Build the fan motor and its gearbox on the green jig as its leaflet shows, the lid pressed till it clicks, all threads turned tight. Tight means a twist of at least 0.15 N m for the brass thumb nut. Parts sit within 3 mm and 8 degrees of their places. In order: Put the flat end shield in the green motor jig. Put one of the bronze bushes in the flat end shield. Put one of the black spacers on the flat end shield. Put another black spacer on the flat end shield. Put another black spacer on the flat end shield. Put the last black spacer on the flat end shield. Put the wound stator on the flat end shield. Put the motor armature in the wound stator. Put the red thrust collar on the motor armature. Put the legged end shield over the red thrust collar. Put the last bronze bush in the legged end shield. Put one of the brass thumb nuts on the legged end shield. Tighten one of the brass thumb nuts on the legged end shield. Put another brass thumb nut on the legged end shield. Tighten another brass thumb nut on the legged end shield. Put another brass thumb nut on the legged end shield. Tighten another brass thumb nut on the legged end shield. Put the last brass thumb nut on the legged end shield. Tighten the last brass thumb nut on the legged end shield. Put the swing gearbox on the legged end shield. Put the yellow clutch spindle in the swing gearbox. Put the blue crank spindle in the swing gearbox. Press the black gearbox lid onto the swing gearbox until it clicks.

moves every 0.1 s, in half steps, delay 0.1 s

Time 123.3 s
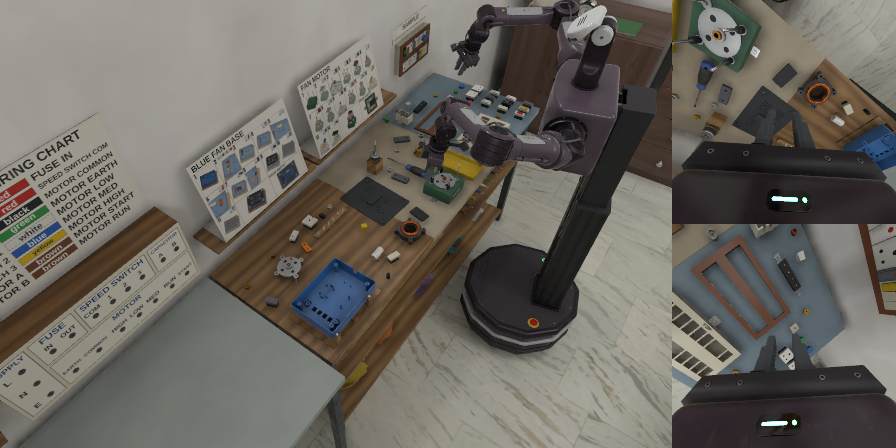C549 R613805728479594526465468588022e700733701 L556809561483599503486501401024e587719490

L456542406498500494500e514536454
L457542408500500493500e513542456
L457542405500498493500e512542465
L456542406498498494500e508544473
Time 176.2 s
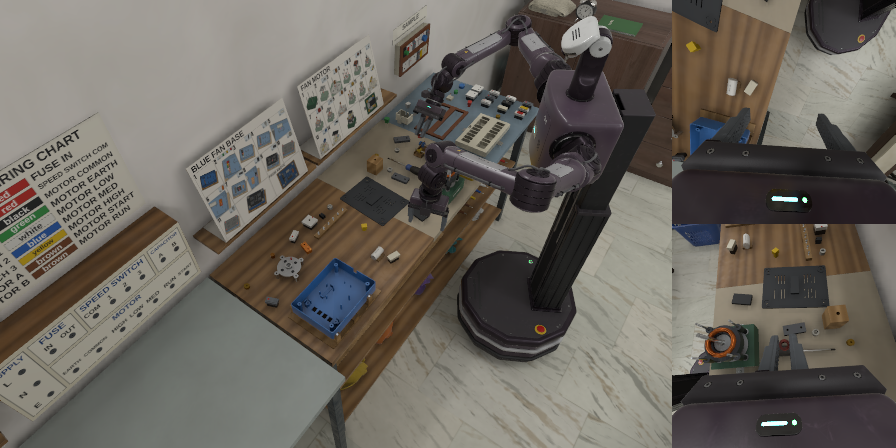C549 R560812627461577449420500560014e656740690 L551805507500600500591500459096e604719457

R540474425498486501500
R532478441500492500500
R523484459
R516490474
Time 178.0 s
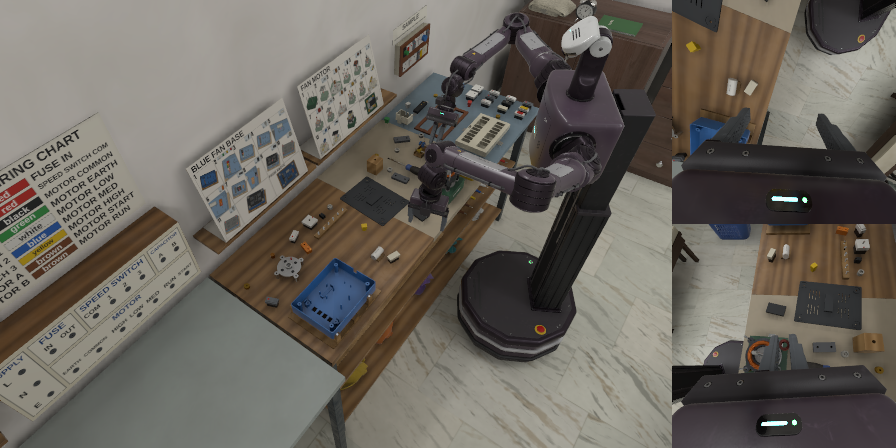C549 R570806607467576444414500551014e654737688 L550805507500600500591500458096e601719456

B505532461
B507540451
B509547443
B510553435
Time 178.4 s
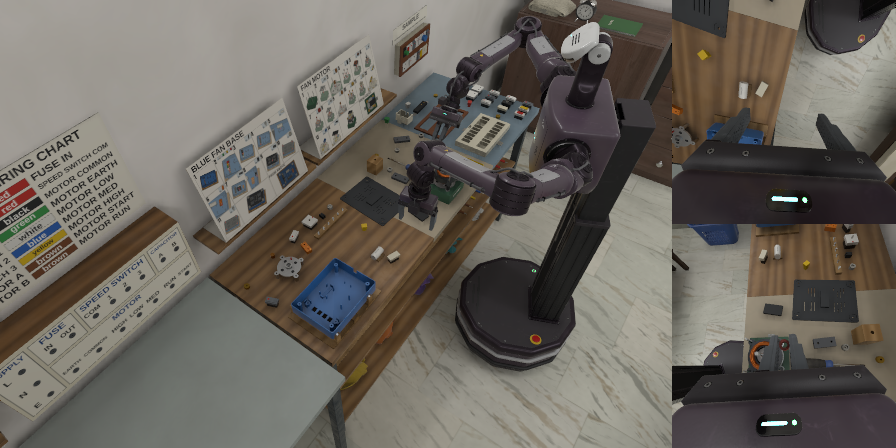C549 R572806606460577449421500561014e667737674 L539805509500600500585500447096e581719453

B511557429
B512560426
B513562424
B513562423
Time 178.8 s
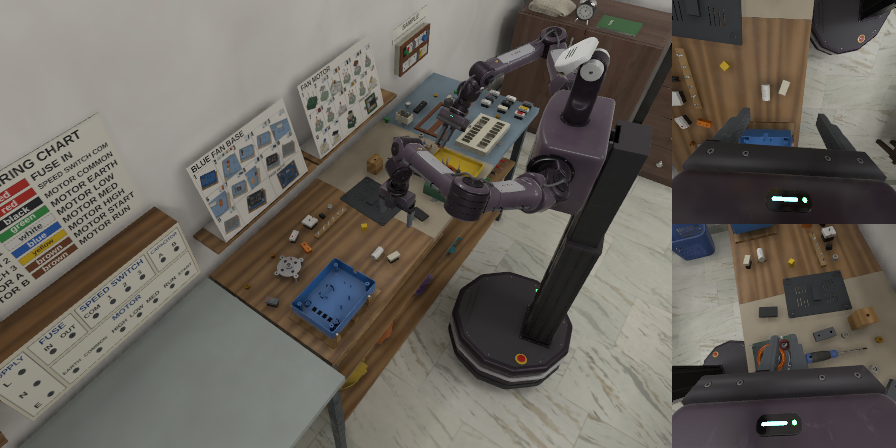C549 R575806604450576459436500577014e683737649 L522805517500600500571500430096e550719453

B513561424
B512558428
B511554433
B509548440
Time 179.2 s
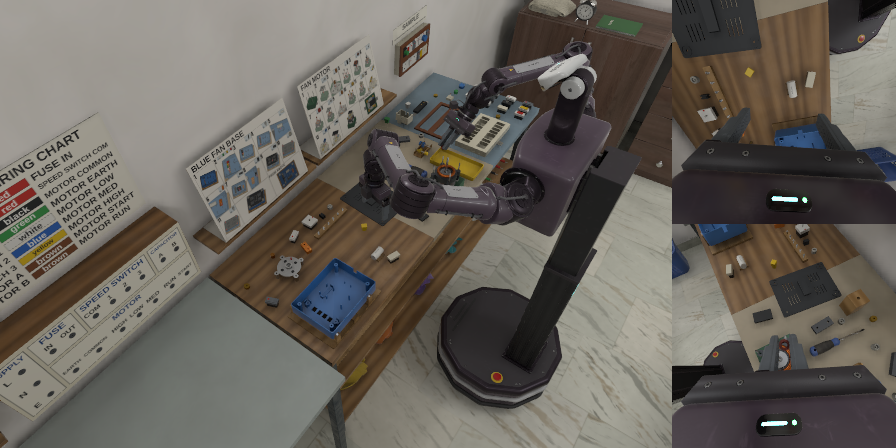C549 R578806601443577471455500589014e693737622 L506805528500600500553500415096e520719460

B508542448
B506535457
B505526468
B503517479
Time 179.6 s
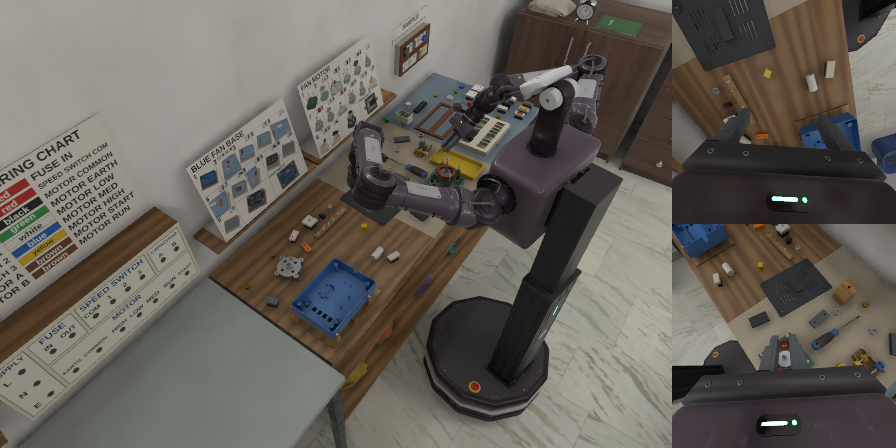C549 R579806600439577480469500595014e696737604 L498805538500600500540500408096e503719467

B501508490
hold
hold
hold
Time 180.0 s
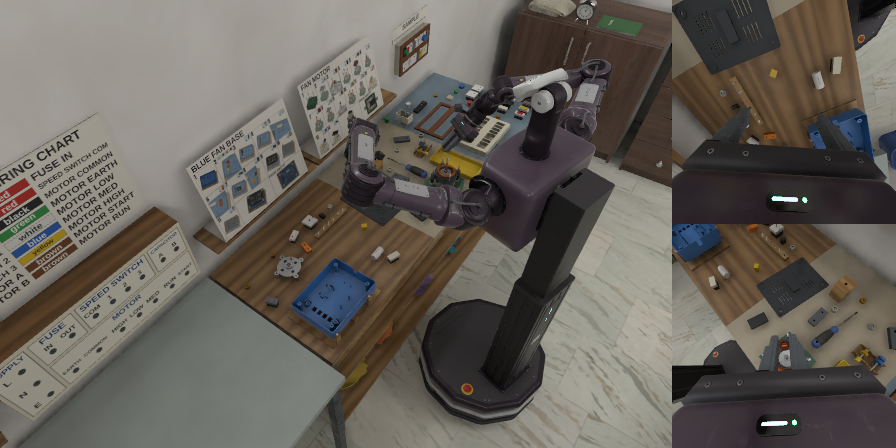C549 R579806599438577482472500596014e697737602 L496805540500600500538500407096e500718468

hold
hold
hold
hold
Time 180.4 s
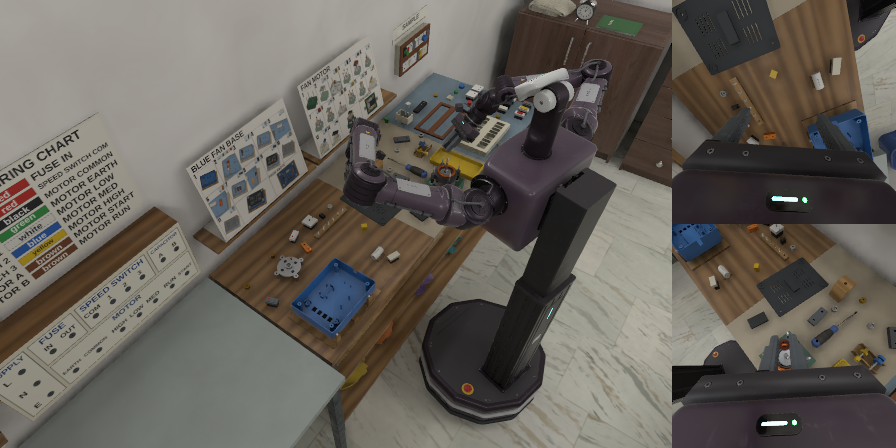C549 R580806600438577482472500596014e696737602 L497805540500600500538500407096e501719468

hold
R504496499500494500500
R507494500500488500500
R510494500500480500500
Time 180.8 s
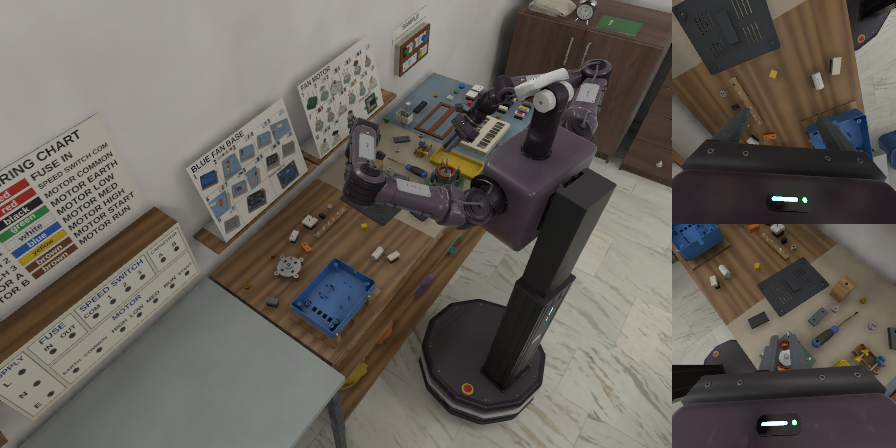C549 R580805600439577480469500595014e696737602 L497805540500600500538500407096e501719468

R512496499500474500500
R509502499500470500500
R508508497500470500500
R507510495500474500500
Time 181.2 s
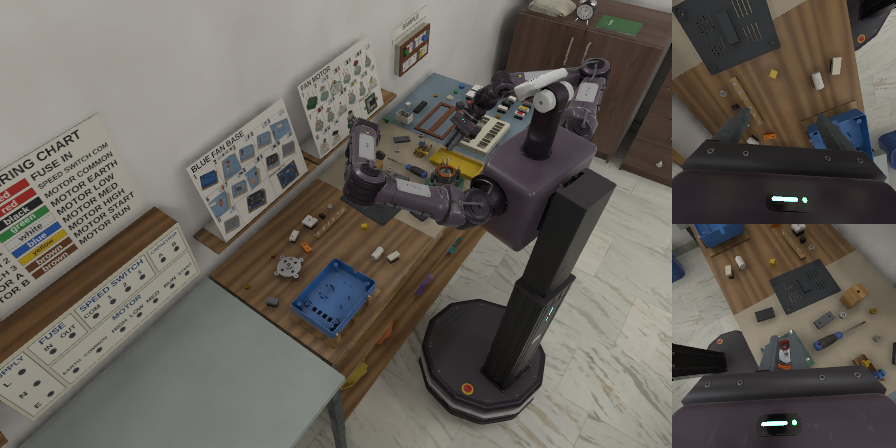C549 R582805600444576468451500587014e693736603 L497805540500600500538500407096e501719468

R504510495500480500500
R502514496500488500500
R503516498
R503510498
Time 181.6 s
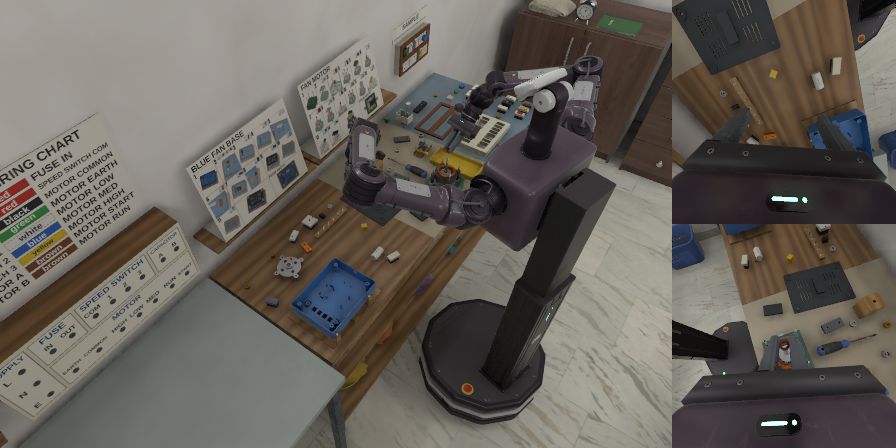C549 R582809599449576461440500580014e690736605 L496805540500600500538500407096e501719468

R502504499
hold
hold
hold
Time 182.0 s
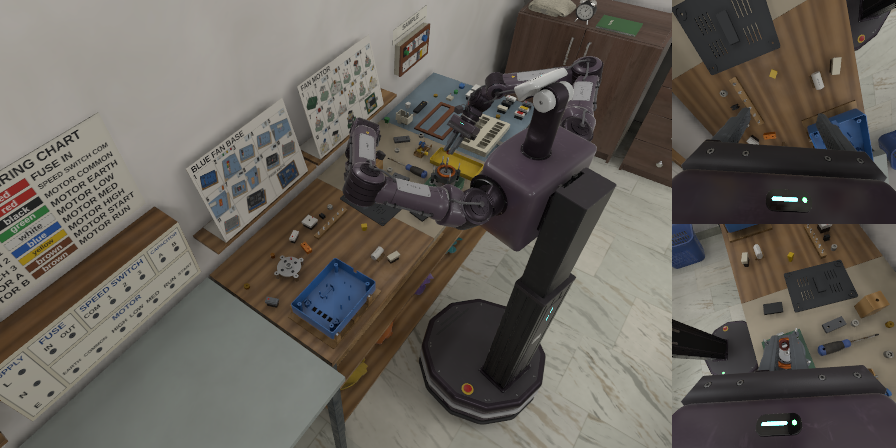C549 R582810599449576461440500580014e690736605 L497805540500600500538500407096e501719468

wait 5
R502502499
R502508499
R503510498
R503510498
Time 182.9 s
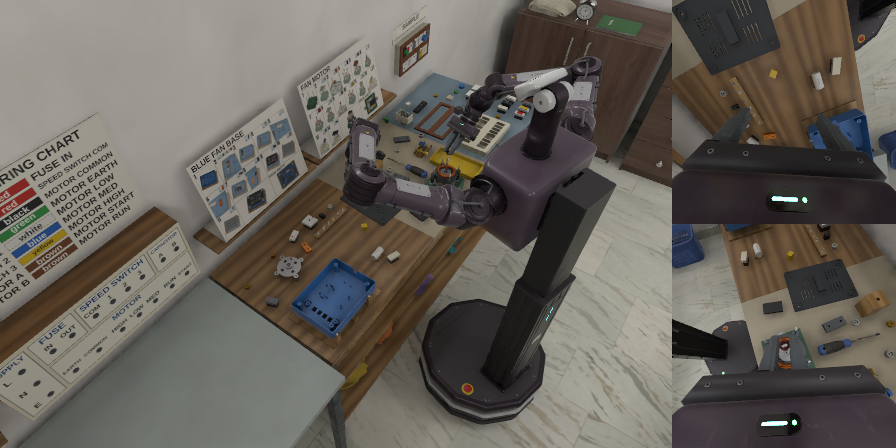C549 R583811599449576461440500580014e690736605 L497805540500600500538500407096e501719468

R502510499
R502510499
R502510499
R502510499
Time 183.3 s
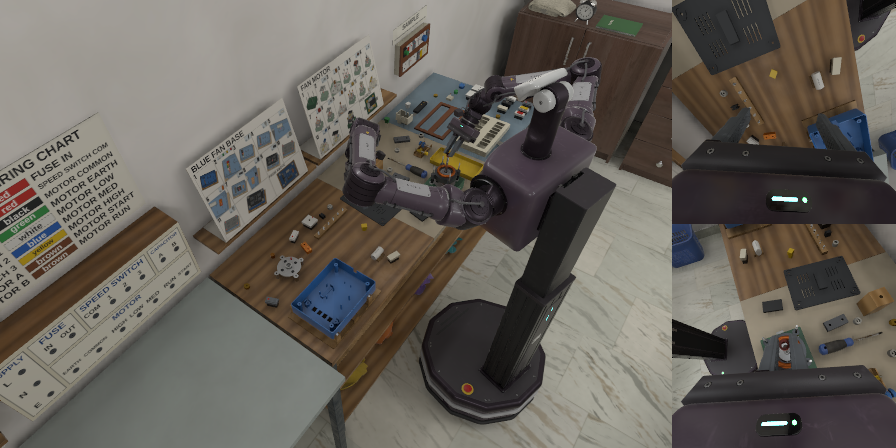C549 R583814600448576461440500580014e690737605 L497805540500600500538500407096e501719468

R502510499
R500508497
R500506497e490494503
R502508499
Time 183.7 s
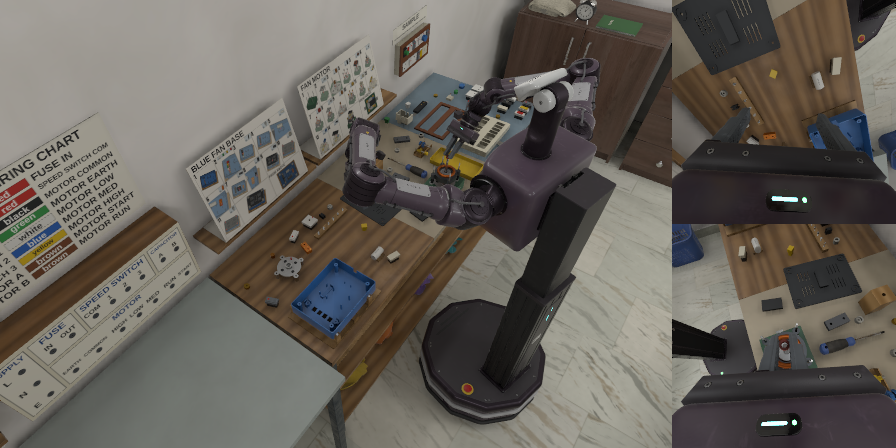C549 R583816600449576461440500580014e689737606 L497805540500600500538500407096e501719468

R502508499
R502510499
R502510499502500499500
R500510497505500494500
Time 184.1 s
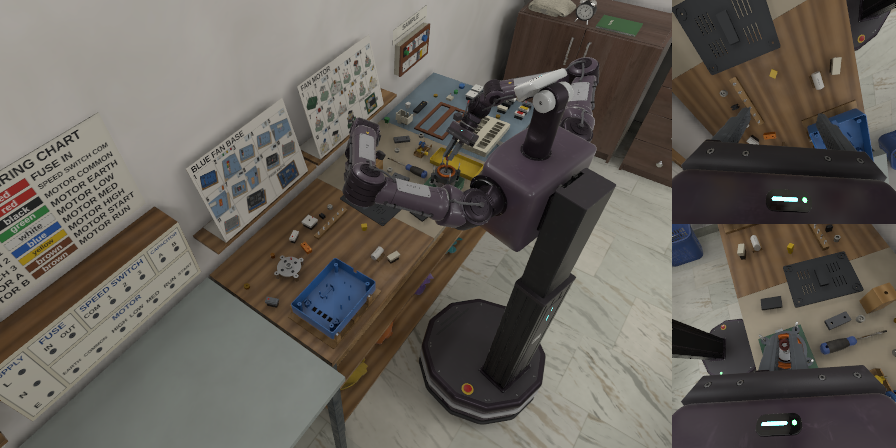C549 R583818600449577461440500580014e688738606 L497805540500600500538500407096e501719468

R499510496509500489500
R499510496509500489500
R500510497
R500510497
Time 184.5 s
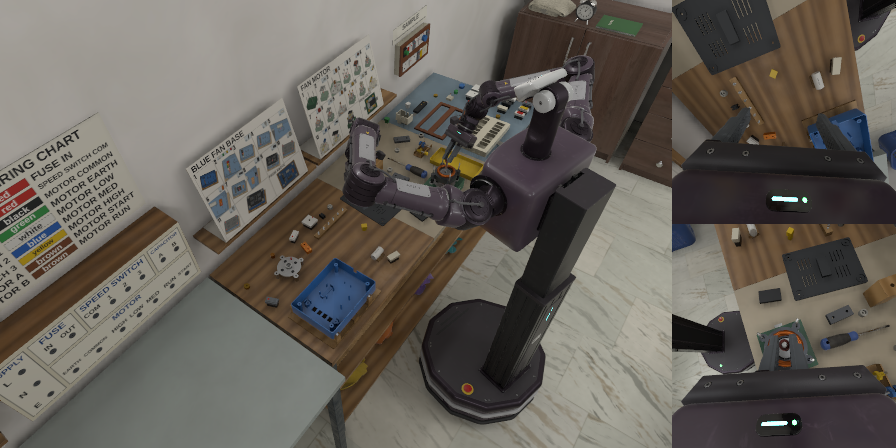C549 R582821599454582466440500580014e685736607 L496805540500600500538500407096e501719468

R503510498500500503500
R504508499496500505500
R503508500494500509500
R503506500493500510500
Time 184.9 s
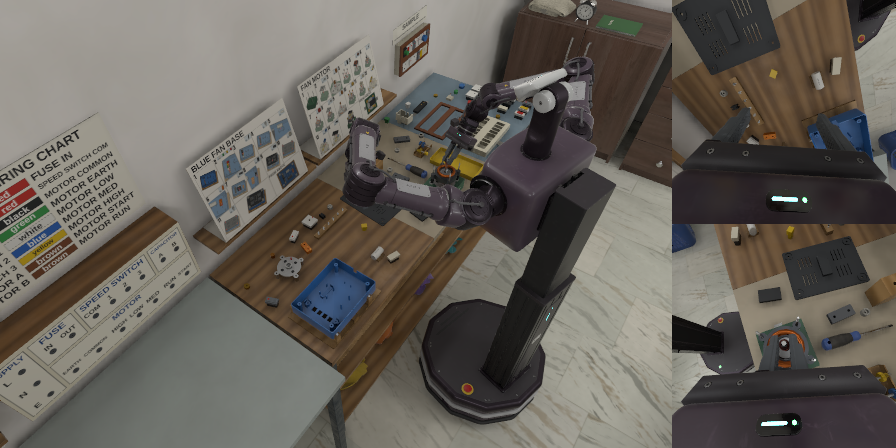C549 R583823599452580464440500580014e685737607 L497805540500600500538500407096e501719468

R503508500494500509500
R502508499
R500510497500500500500
R500510497
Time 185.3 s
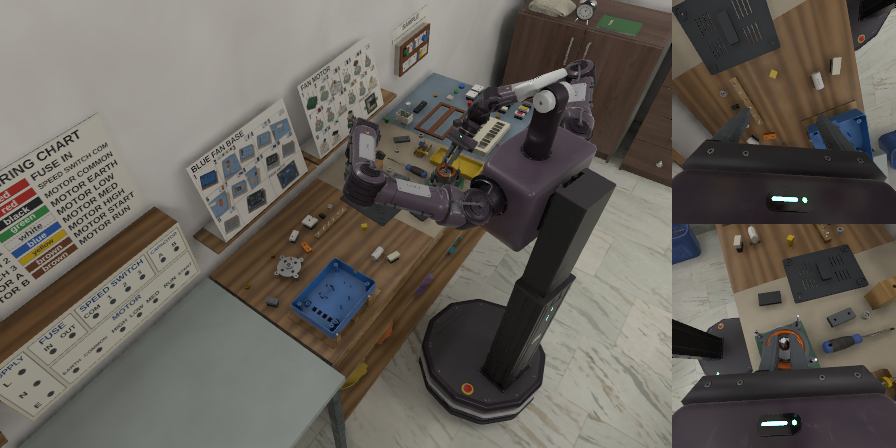C549 R583825600448576461440500580014e687740607 L497805540500600500538500407096e501719468

R502510499
R502510499
R502510499
R502510499
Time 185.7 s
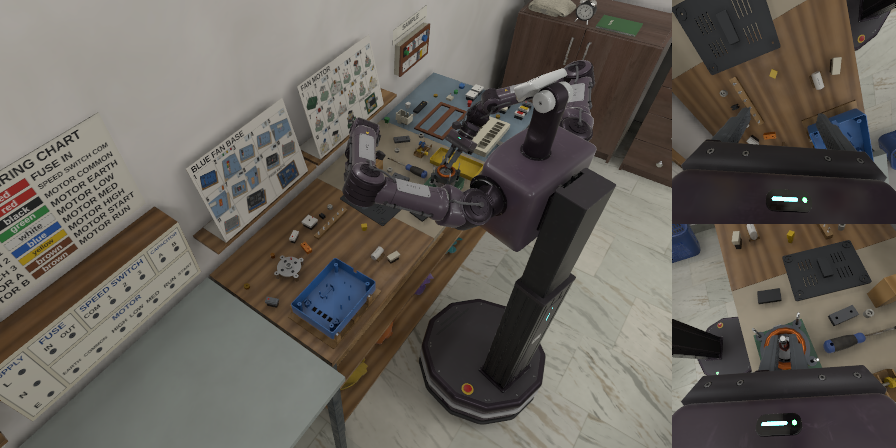C549 R583828600449577461440500580014e686741607 L497805540500600500538500407096e501719468

R502510499
R502510499
R503510498
R502508496
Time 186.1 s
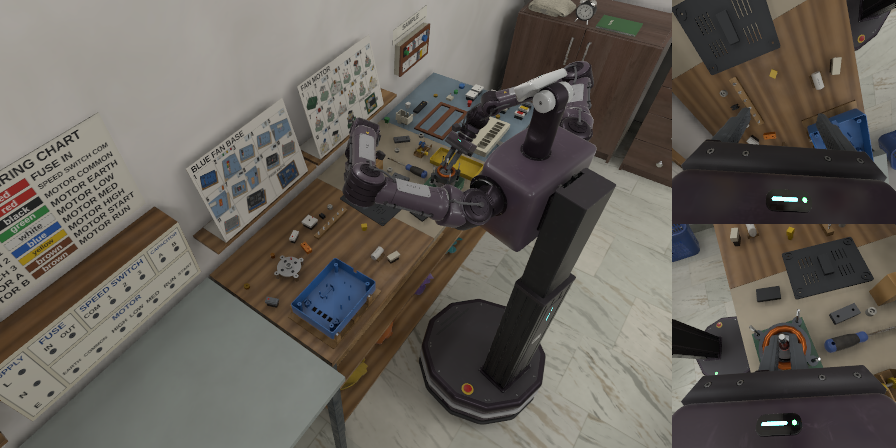C549 R583830600448577461440500580014e685742608 L497805540500600500538500407096e501719468

R500508497
R502506499
hold
hold
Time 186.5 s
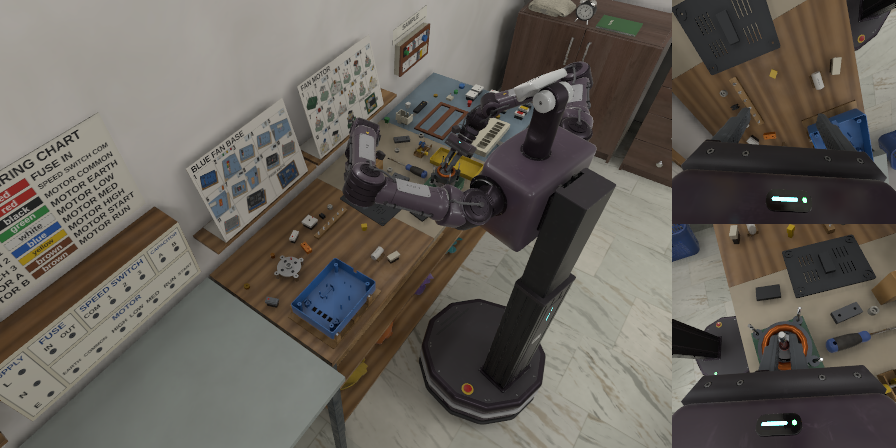C549 R583832599448576461440500580014e685742608 L497805540500600500538500407096e501719468

R502500499500500500510 L490504493500500500460
L477512485500496500460
L459522473502488499460
L444528466502482499500
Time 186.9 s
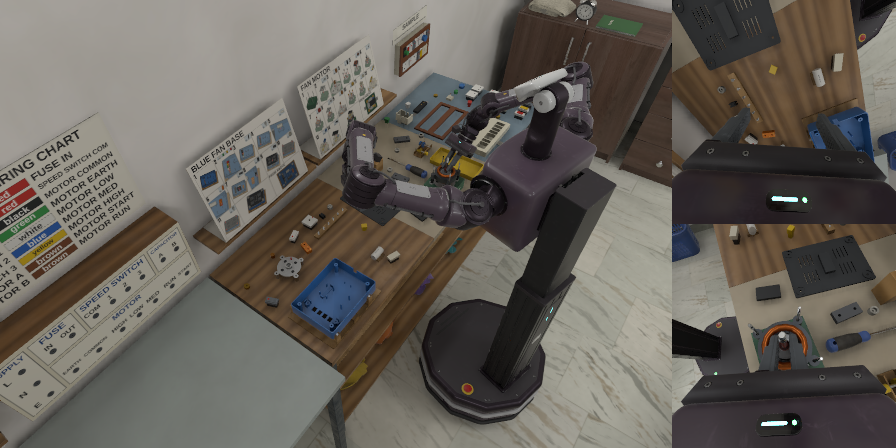C549 R583832600448576461440500580024e685742608 L491808538501600500541500409088e500721465

L442528463502474496460
R500496497 L447526467502466496462
R502482499 L451524469503464498500e496514488
R505468504 L452522470503464498500
